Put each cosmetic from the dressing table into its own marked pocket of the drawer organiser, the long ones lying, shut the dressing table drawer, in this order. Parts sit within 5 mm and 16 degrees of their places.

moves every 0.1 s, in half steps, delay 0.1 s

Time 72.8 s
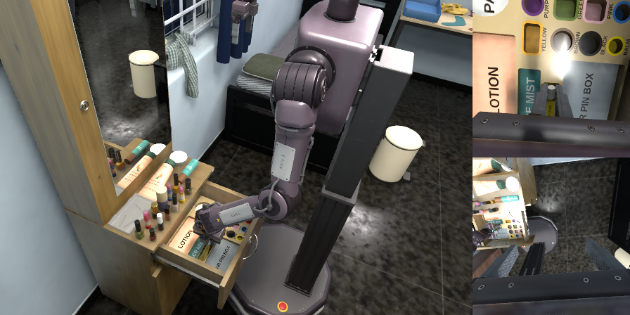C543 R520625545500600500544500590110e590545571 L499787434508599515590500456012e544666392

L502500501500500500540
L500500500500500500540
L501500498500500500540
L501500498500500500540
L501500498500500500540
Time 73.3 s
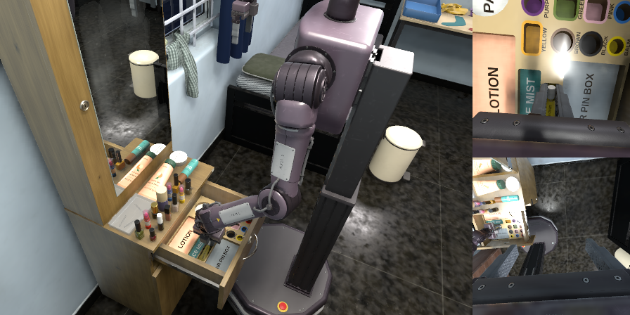C543 R520625545500600500544500590110e590545571 L499787434507599515590500456012e544667392

L500498500502500501532
hold
hold
hold
hold
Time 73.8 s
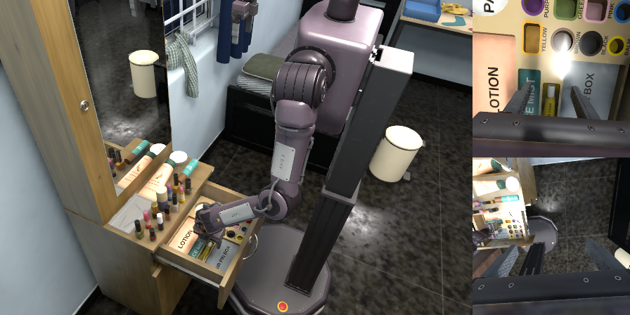C543 R520625545500600500544500590110e590545571 L499787434507599515590500456065e544666392

hold
L503478500
L502452501e528494481
L496428505e536492477
L490408510
L483398515
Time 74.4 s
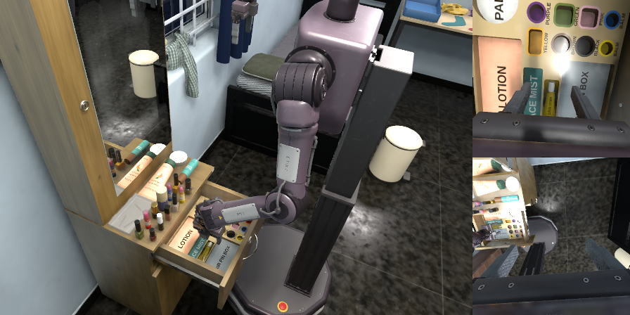C543 R520625545500600500544500590110e590545571 L499777435507599515590501456065e549665388

L477398523500500503500
L474402530500498503500
L471404533e513512538
L467406538500500503500e507518559
L466408542499500504500
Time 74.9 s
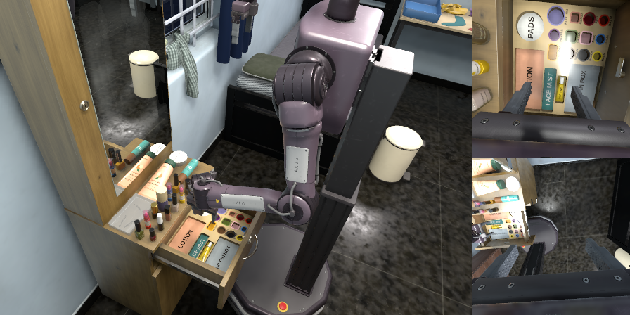C543 R520625545500600500544500590110e590545571 L492750441505599515590502457065e555665389

L459414552499498504500e491522608
L454424561e491514636
L451444574500500503500e477506612
L447466586500500503500e450504557
L443492588500500503500
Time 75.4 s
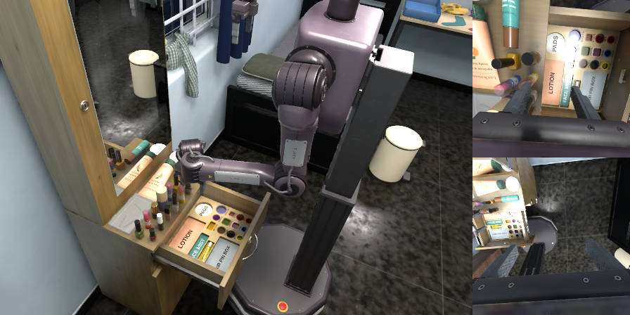C543 R520625546500600500544500590110e590545571 L480728457501599515590506458065e553669416

L441512584500498503500
L437530575500498503500
L434538570
L433540562500498503500
L434540555
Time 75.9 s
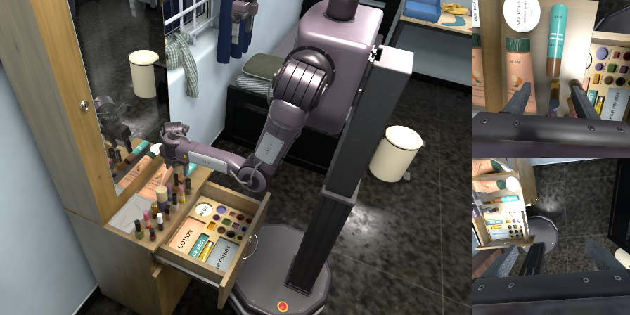C543 R520625545500600500544500590110e591545571 L463733480499599515591507458065e528667418

L446536539502500504500
L462528526
L481518511
hold
hold
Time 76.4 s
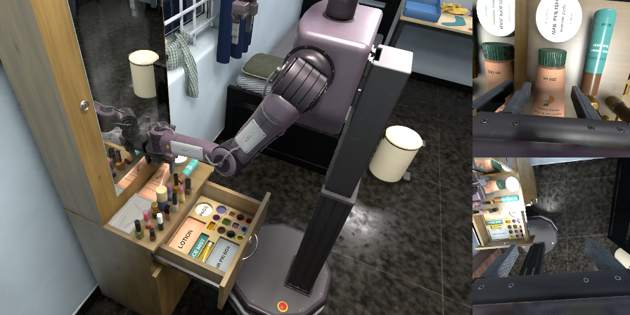C543 R520625546500600500544500590110e591545571 L450741490498599515591508458065e512661424

L501498498
hold
L500514503
L501534506
L502538504
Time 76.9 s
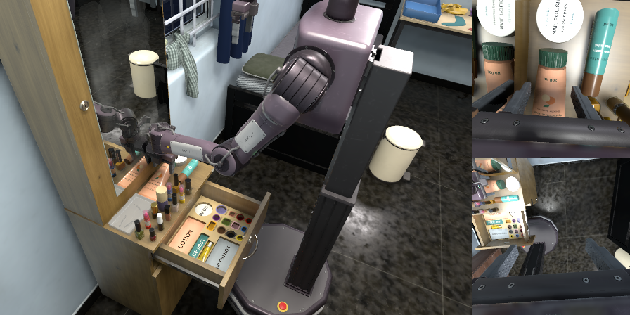C543 R520625545500600500544500590110e591545571 L450743490497599515591509458065e512660425

L502532504
L503520502
hold
hold
hold
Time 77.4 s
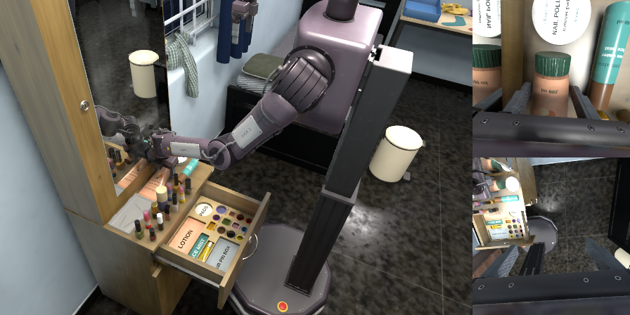C543 R520625546500600500544500590110e591545571 L450750492497599515591509458065e509658428

hold
hold
L501498498500500500488
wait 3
L502498497500500500494
hold
L501490498
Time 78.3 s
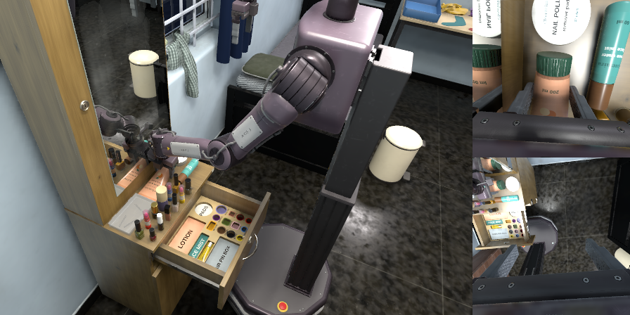C543 R520625546500600500544500590110e591545571 L450750492497599515591509458056e509658428

L502468497
L502450497
L502450497
L504460498
L501478498
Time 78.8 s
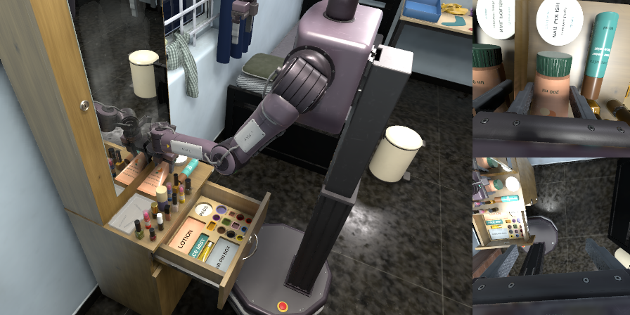C543 R520625545500600500544500590110e591545571 L450742491497599515591509459056e512660425

hold
L501498498
hold
hold
Le480490499
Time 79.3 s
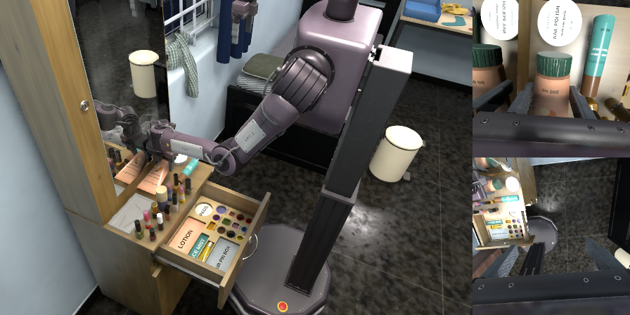C543 R520625546500600500544500590110e591545571 L450740491497599515591509458056e512661425

Le465482495
L498496499e459478493
Le460476496
Le461476497
Le463474499
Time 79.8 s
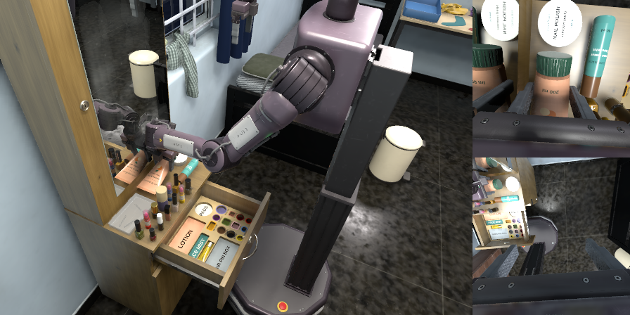C543 R520625546500600500544500590110e591545571 L450740492497599515591509458056e505657423

Le464474500
L502496497e465472503
Le466470504
Le468470505
Le469472506
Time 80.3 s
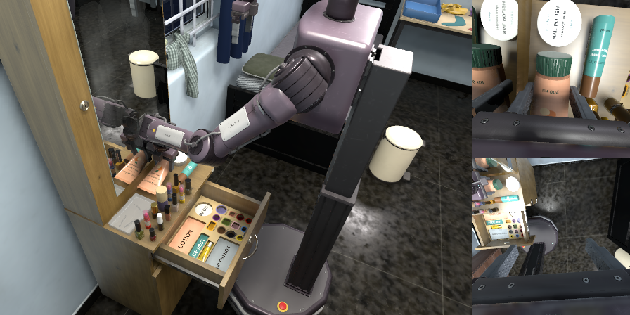C543 R520625545500600500544500590110e591545571 L450740492497599515591509459056e496650421

Le471472508
Le473470512
Le474468513
Le476470514
Le479470514
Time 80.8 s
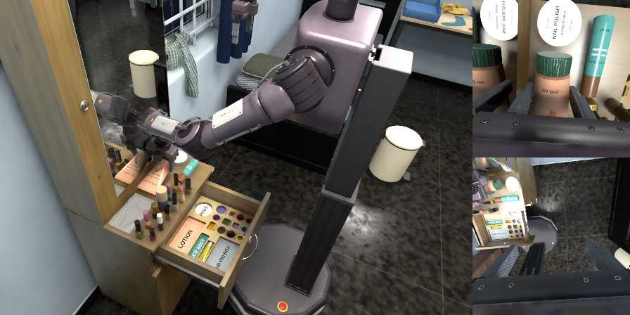C543 R520625545500600500544500590110e591545571 L450740491497599515591509459056e488642421

Le480470515
Le479470517
L500488497500498500500e480470512
L500462497498494499500e482472496
L504434498498486499500e484476482
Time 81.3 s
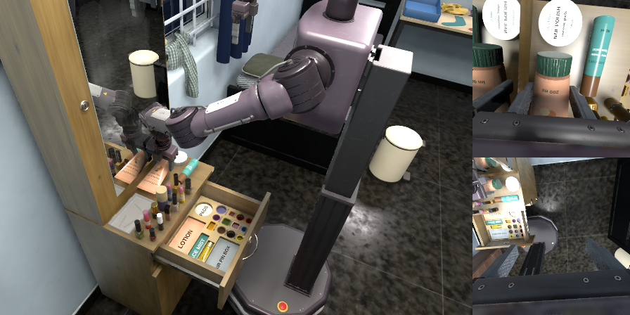C543 R520625546500600500544500590110e591545571 L450738491497599515591508460056e482634423

L509412495498474496500e483476473
L517404485498462493500e483474466
L535420466498456493500e487478452
L551442446498452493500e495490435
L562464429497446490500e507504424
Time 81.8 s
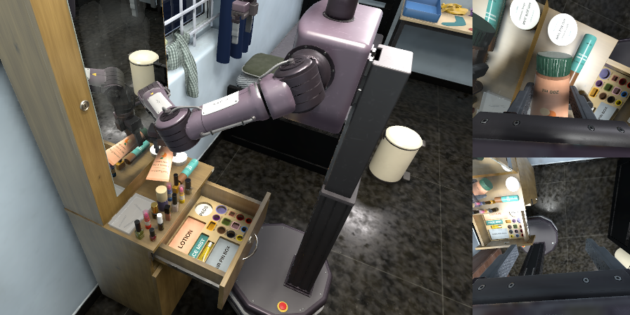C543 R520625546500600500544500590110e591545571 L456717486498599512600504491056e478627411

L569478420499440489500e518508417
L568488418502436488500e524506412
L565494419503432487500e533508411
L564500420504432488500e541508413
L559504422503432490500
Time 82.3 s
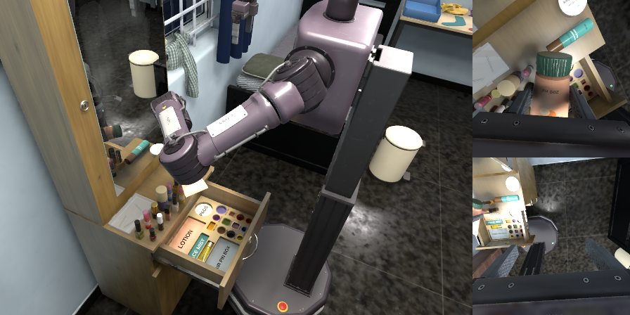C543 R520625545500600500544500590110e591545571 L472712467500599513590494543056e484629387

L557510425506432489500
L553516427507432491500
L549522426509432492500
L544532428509432495500
L537544435511434496500
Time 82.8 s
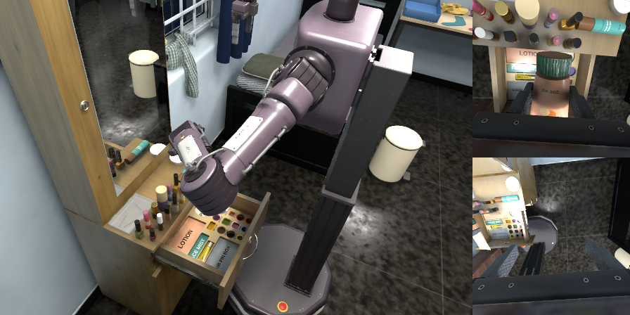C543 R520625545500600500544500590110e591545571 L488717444498598520537482591056e498623362

L528554443511436496500
L513568454510436497500
L497580465510436500500
L486590476512436502500
L474594487512434504500e513560523
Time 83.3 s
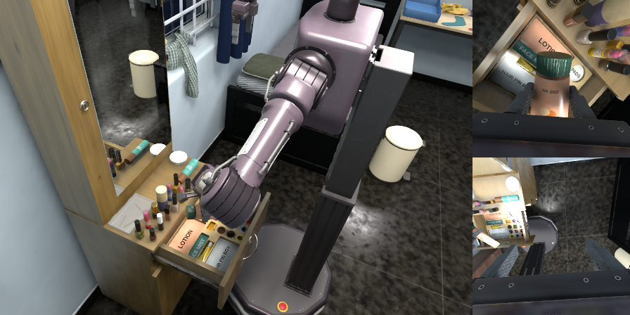C543 R520625545500600500544500590110e590545571 L491736431485596525476472593056e507620353

L468596495512436504500e513572536
L462596503509438505500e518582545
L458594510508442506500e522586553
L456590516508448506500e534588560
L455584518506456505500e549588567
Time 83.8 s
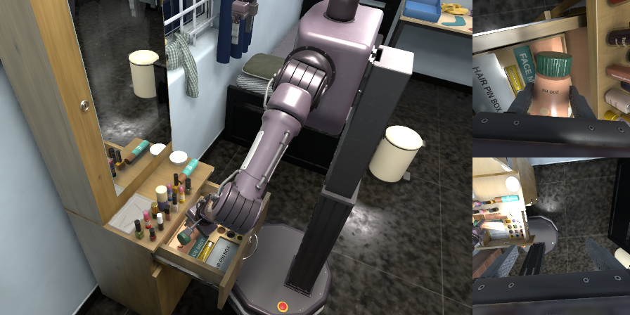C543 R520625545500600500544500590110e590545571 L481764430467593519430463561056e513640363

L462576516503466505500e554578571
L472556513502476504500e541558564
L483536512503486502500e524536547
L491516508e510518526
hold
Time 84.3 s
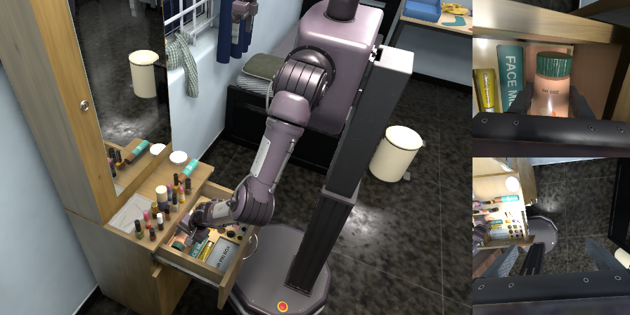C543 R520625545500600500544500590110e590545571 L473780433460591513419459541056e524658379

hold
hold
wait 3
L499498502
hold
hold
